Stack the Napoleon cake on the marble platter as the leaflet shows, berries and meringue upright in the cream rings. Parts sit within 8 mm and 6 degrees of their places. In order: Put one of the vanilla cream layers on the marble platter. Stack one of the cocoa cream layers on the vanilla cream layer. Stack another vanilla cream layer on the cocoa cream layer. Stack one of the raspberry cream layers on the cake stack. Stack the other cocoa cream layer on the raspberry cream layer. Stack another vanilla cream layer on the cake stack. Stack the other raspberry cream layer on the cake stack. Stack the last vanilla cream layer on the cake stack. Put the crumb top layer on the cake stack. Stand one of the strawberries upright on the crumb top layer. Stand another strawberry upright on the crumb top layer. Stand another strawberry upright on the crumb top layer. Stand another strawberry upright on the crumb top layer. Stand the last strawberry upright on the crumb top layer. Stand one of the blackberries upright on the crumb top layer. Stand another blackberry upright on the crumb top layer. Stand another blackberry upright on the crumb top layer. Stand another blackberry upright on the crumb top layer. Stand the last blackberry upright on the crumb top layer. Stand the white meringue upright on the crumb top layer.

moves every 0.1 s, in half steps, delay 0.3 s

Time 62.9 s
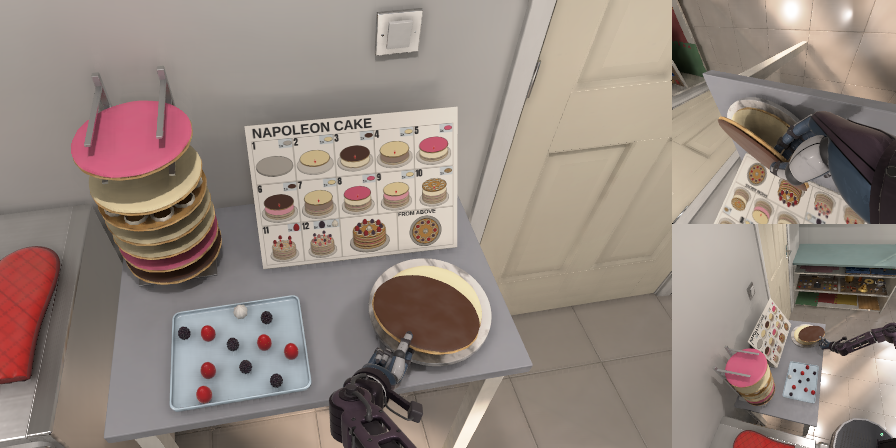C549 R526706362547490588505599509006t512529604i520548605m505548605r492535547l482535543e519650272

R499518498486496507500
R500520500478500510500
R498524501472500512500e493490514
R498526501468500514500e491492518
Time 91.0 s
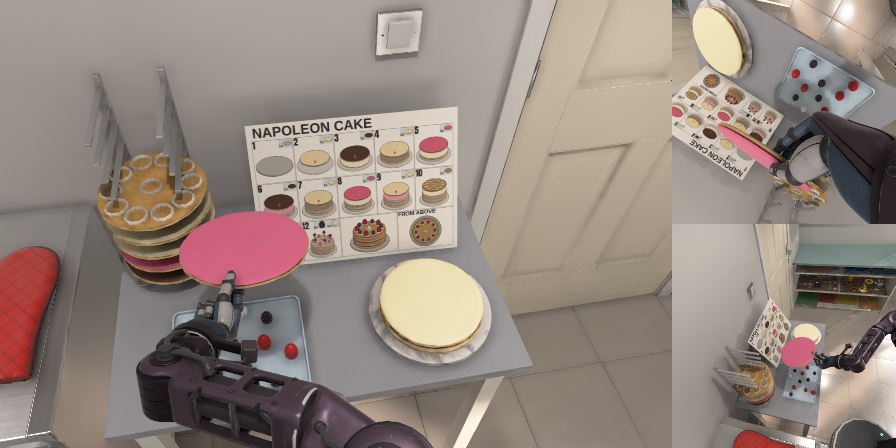C549 R464659360514490599501600510006t512528605i520547606m505548605r491535547l482535543e510626282

R589560508500520500500
R588558509501518502500
R588558509503518501500
R590560509502516499500
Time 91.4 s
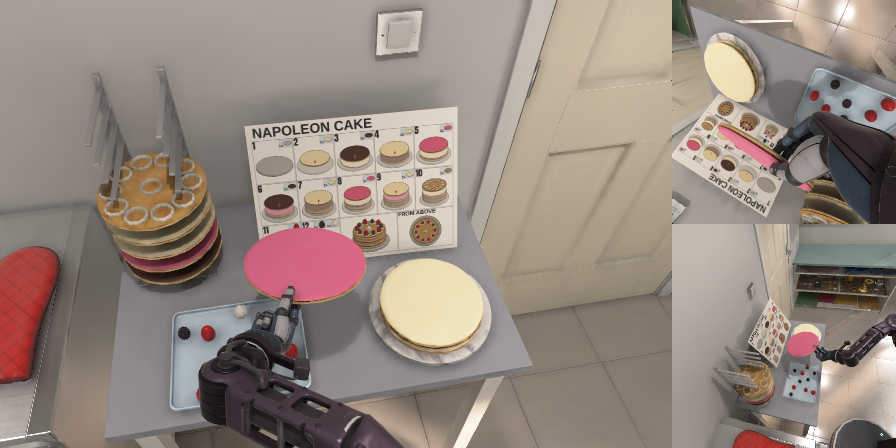C549 R481671361527490596503599510006t512528605i520547606m505548605r491535547l482535543e514633278

R590558509502512499500
R590558509502510499500
R589558508500508500500e504518492
R584554507500508500500t501512496r500501500e503516498
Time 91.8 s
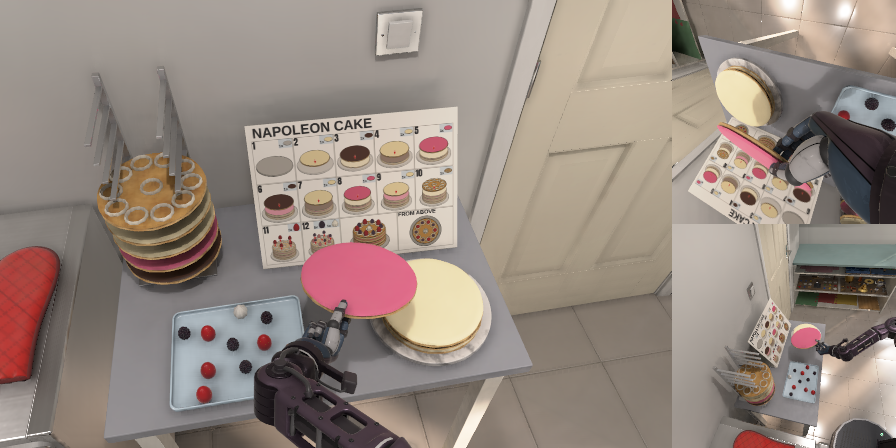C549 R500683363539490591504599510006t512528605i520547606m506548605r491535547l482535543e518640275

R571544506500506500500
R551534504502504499500
R531520503502504499500
R512506499
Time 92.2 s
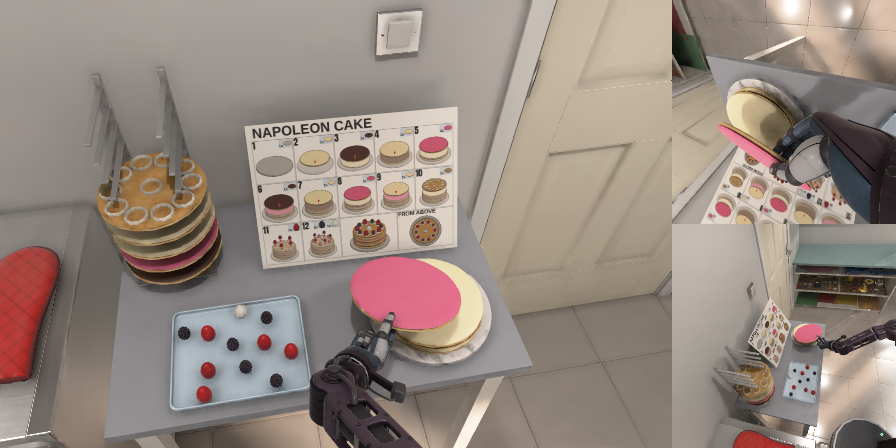C549 R520696365545490589505599509006t512528605i520547606m506548605r491536547l482535543e519644273

R502500499
hold
R497496499
hold
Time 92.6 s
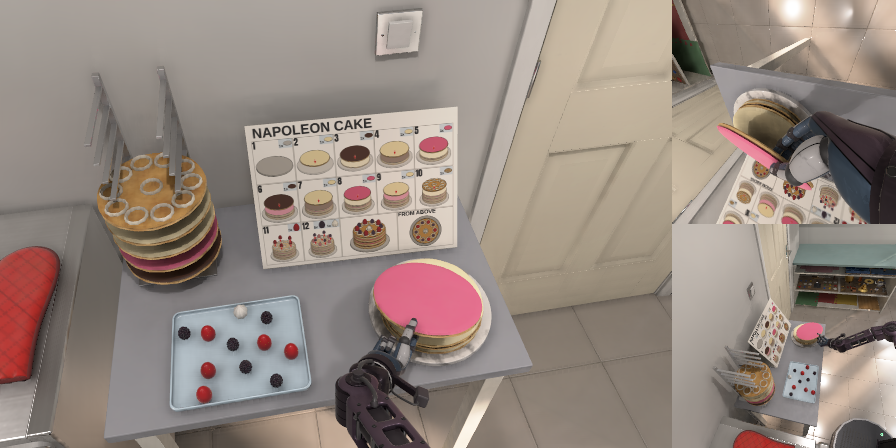C549 R528701366547489588505599509006t512528604i520547606m506548605r492536547l482535543e519647273

hold
hold
R497494499
hold
hold
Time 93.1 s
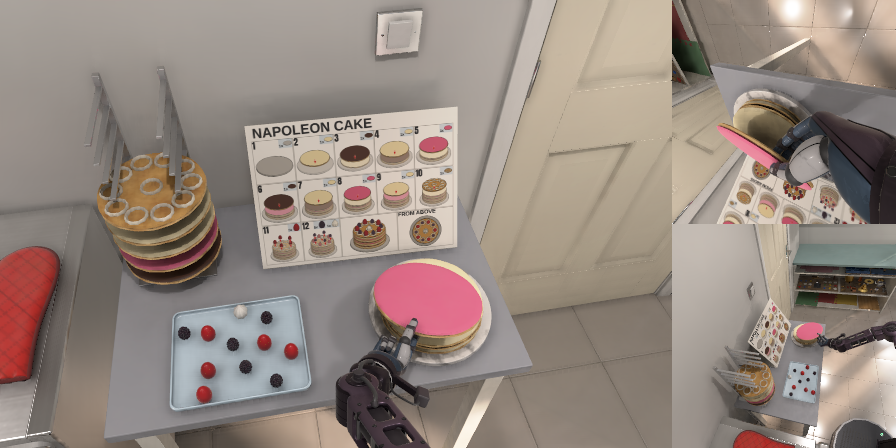C549 R528701366547490587505599509006t512528604i520547606m506548605r492536547l482535543e519647273

hold
R496504498502502499500
R496510498502506499500
R497516499498506501500
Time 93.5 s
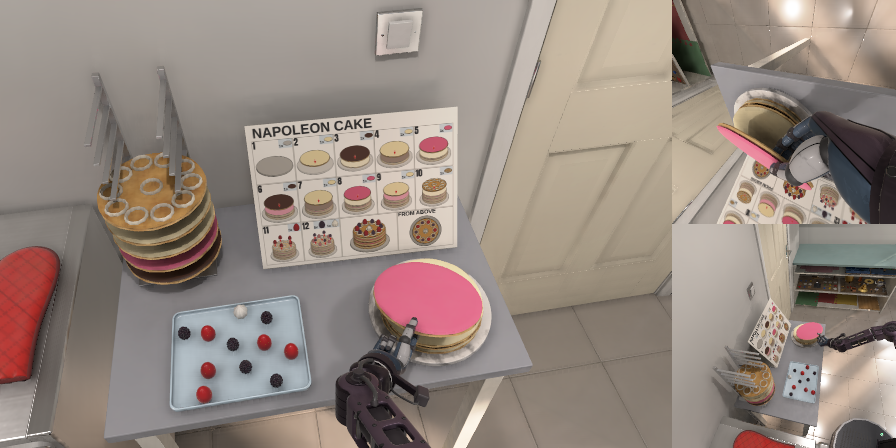C549 R528701366547490587505599509006t512528604i520547606m506548605r492536547l482535543e519647273

R497520499493506504500
R499526498484504508500e496508505
R499530498479502512500
R500532500477500513500
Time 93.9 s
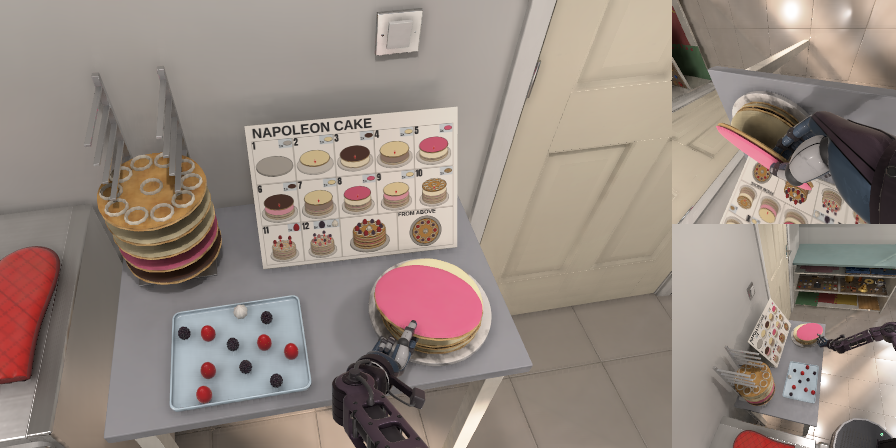C549 R528704366550491586505600508006t512528604i520547606m506548605r492536547l482535543e518648275

R498530501477500513500
R498528501478500514500e492506513
R498526501482500512500
R499520498487500509500
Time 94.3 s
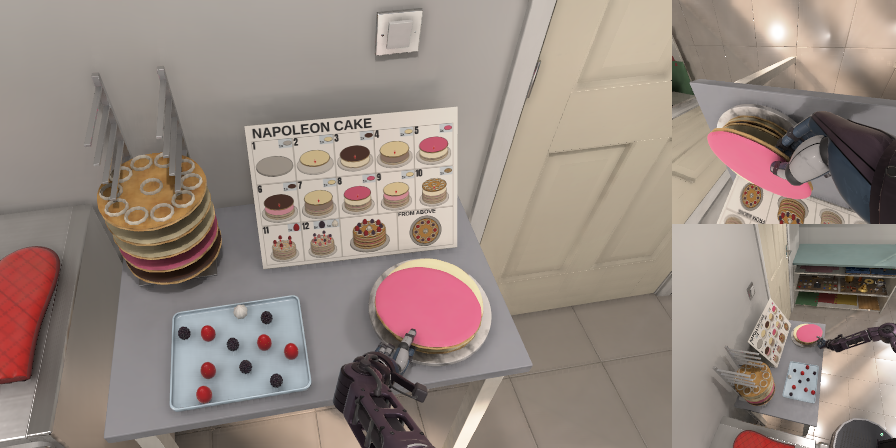C549 R528711366551508585496600493005t512530604i520547606m506548605r492536547l482535543e516649277

R497512499489498505500t500506498i499495498m499496498
Rt500502499i500498499m500498499
R497500499498500501500t500498500i500501500m500501500
Rt500496501i500502500m500503500
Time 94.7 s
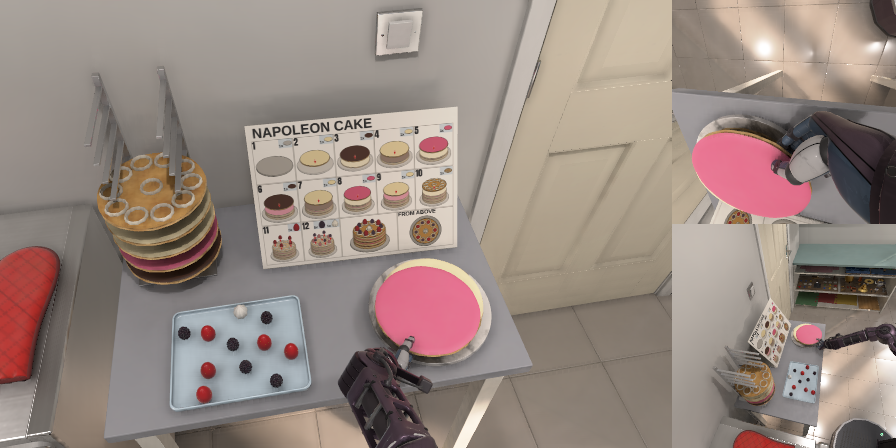C549 R528717367550523584488597480004t513532603i520549606m505549606r492536547l482535543e514649280

Rt500494501i500504500m500504500
Rt500493501i500507499m500505499r500498502l500498502
Rt500497500i499505499r500497503l500499502
Rt500499500i500502499m500501499r500500504l500499504
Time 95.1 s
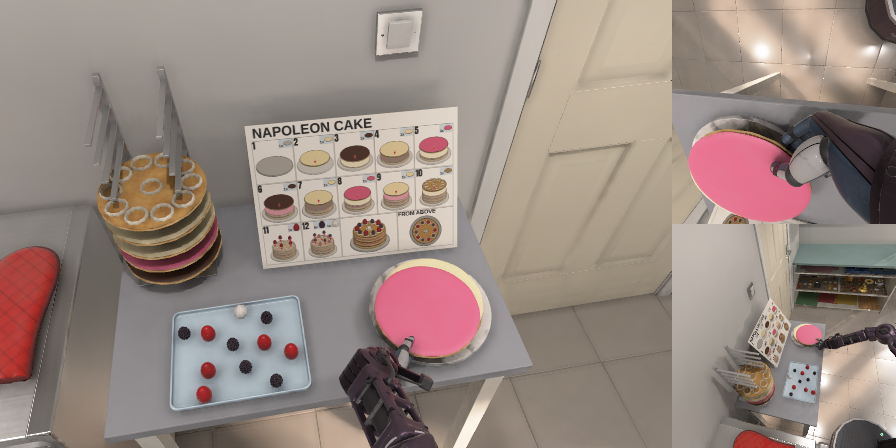C549 R528717367550524583488597480011t513528604i520552606m505552606r492536547l482535543e514649281

R498498497i500499500r500500503
R495498489t500499500l501498503
R489498481r500500502l501499502
R485496474500498500500r500500502l501499502
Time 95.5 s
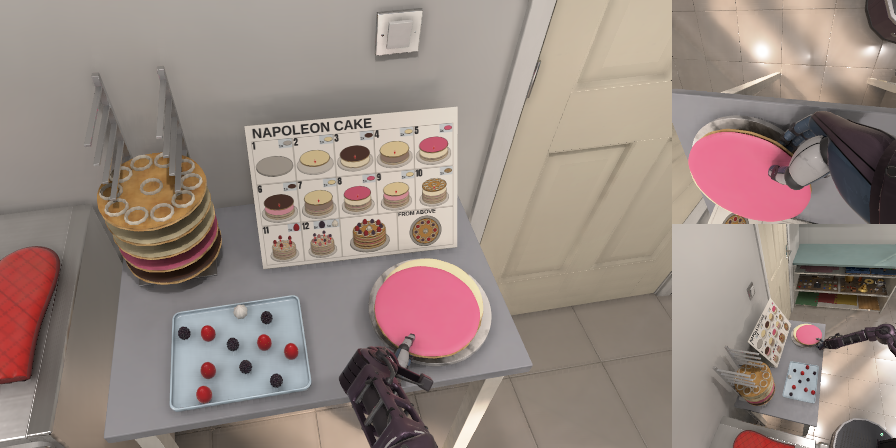C549 R528717367550524583488597480018t513525604i520556605m505555605r492535551l481534546e514649281

R483494475500496500500
R485488481500488500500r500500502l500500501
R489482491500482500500
R489482495500482500500l500500501
